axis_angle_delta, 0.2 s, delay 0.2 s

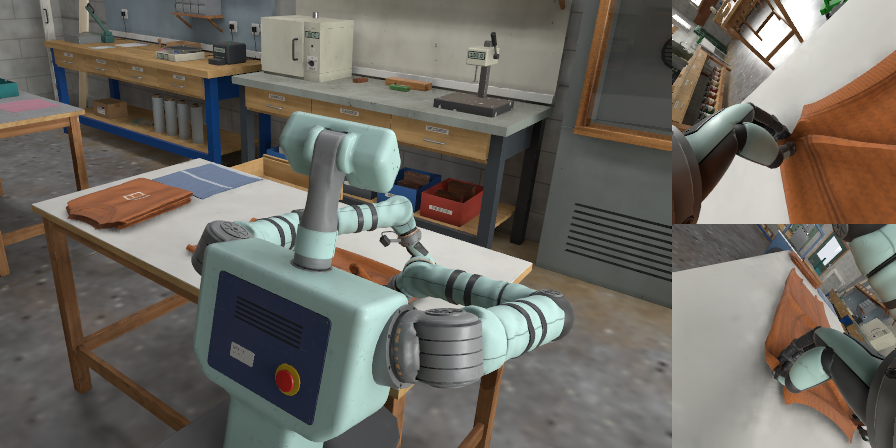R 445 104 813, 2 12 -99, 19 97 12, 2, tips 13 36 100, 17 50 104, 4 51 104. L 669 110 813, -3 11 -99, -22 97 12, 2, tips 14 -36 101, 17 -50 104, 3 -53 104. Base. Camera -557 -521 1575, 73 55 -40, 61 -79 3

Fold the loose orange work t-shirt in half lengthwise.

right position: 0.2 0.4 -0.1; rotation: 0.99 -0.17 0.00 2.0; gripper: 0.0; thumb: 0.0 0.2 0.0; index: 0.0 -0.5 -0.1; middle: 0.0 -0.3 0.0
left position: -0.1 0.5 -0.1; rotation: 0.99 0.15 0.00 2.7; gripper: 1.1; thumb: -0.1 0.6 0.3; index: 0.0 0.0 0.1; middle: 0.0 -0.1 0.2
base: 0.0 0.0 0.0
